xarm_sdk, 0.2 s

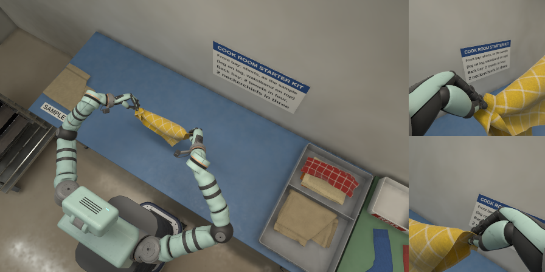R 544 -128 519, 17 53 -83, 96 9 26, 0, tips 13 38 104, 19 44 106, 4 35 103. L 542 169 466, 1 -67 -74, -97 16 -15, 0, tips 10 -40 102, 17 -32 101, 2 -43 107. Base. Camera 203 -425 1707, 28 19 -94, 51 -86 -2
right.set_servo_cartesian([543.8, -128.2, 519.0, 162.6, -29.5, 104.4])
right.set_gripper_position(0)
right.move_thumb(13.1, 38.1, 103.8)
right.move_index(19.2, 44.2, 106.2)
right.move_middle(3.7, 35.4, 102.8)
left.set_servo_cartesian([541.8, 169.4, 466.3, -168.3, -40.5, -107.2])
left.set_gripper_position(0)
left.move_thumb(10.1, -39.7, 101.5)
left.move_index(16.8, -32.1, 101.3)
left.move_middle(2.4, -43.0, 107.2)
base.move(0.0, 0.0, 0.0)

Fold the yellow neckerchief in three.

right.set_servo_cartesian([553.5, -116.8, 543.8, 161.9, -21.6, 106.2])
right.move_thumb(17.7, 70.6, 82.9)
right.move_index(14.1, 17.3, 90.8)
right.move_middle(4.7, 27.6, 97.8)
left.set_servo_cartesian([546.0, 163.9, 441.5, -168.3, -38.7, -105.2])
left.move_thumb(17.4, -65.4, 85.3)
left.move_index(14.2, -17.1, 91.2)
left.move_middle(4.7, -27.1, 97.5)
base.move(0.0, 0.2, 0.0)
